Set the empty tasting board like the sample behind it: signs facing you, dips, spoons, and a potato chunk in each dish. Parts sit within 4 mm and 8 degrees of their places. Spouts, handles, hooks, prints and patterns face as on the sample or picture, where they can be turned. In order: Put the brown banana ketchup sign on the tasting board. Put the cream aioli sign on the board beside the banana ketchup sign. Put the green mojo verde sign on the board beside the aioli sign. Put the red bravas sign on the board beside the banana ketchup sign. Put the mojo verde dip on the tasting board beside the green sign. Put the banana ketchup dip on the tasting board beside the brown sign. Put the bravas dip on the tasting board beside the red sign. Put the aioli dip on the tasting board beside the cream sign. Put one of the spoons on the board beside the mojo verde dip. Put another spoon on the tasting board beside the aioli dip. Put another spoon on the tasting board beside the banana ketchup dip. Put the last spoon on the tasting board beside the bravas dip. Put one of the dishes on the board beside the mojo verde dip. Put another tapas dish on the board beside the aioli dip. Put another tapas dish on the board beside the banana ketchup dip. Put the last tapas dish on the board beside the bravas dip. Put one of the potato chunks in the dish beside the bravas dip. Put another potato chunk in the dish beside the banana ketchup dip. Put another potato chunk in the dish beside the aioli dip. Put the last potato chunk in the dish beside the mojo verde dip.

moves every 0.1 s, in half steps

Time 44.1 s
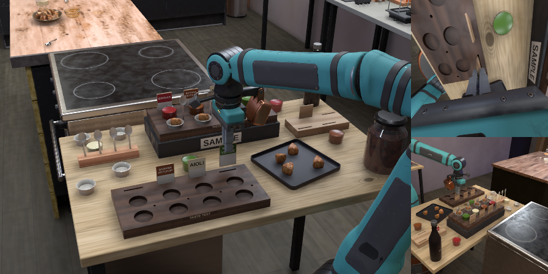C530 R514673531501600497468503595003

hold
hold
hold
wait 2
R501504498
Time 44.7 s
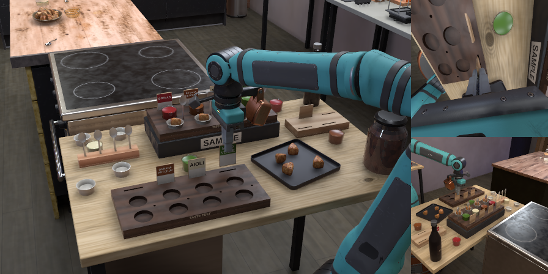C530 R514673531501600497468503595003

R501510498
R503520499
R503526499
R503528499
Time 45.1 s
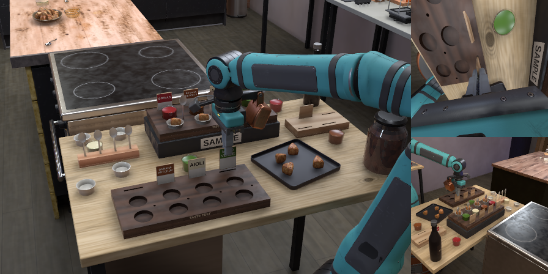C530 R514676531502600497468503595003

R500526500
R500520500
R500516500
hold
